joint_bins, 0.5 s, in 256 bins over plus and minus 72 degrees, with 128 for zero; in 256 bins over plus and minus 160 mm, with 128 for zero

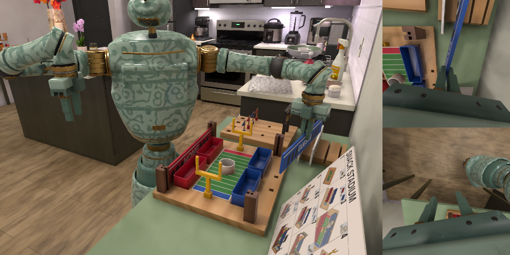R joints 109 59 -79 115 -126 132 115, 432 -273 271, 0 0 -100, -96 26 0, 46. L joints 87 67 -70 80 125 -121 3, 515 483 167, 0 0 -100, 78 63 0, 6. Torso joints 283. Base. Camera 1244 -52 566, -90 16 -41, 18 98 0

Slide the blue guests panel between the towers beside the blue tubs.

128 127 128 128 128 128 128 106 128 128 128 127 128 128 127 0 128 105 84 116
